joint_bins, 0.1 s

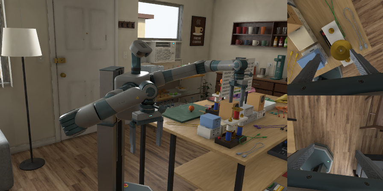R joints 109 104 -82 131 104 -113 68, 285 -545 233, 0 0 -100, -63 -78 0, 128. L joints 108 27 -94 72 -76 98 -99, 709 192 286, 0 0 -100, 58 -81 0, 90. Torso joints 657. Base. Camera 535 -1494 712, -26 93 -24, 96 28 3

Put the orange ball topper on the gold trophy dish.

128 128 128 128 128 128 128 255 129 141 126 145 128 127 148 136 128 128 128 128
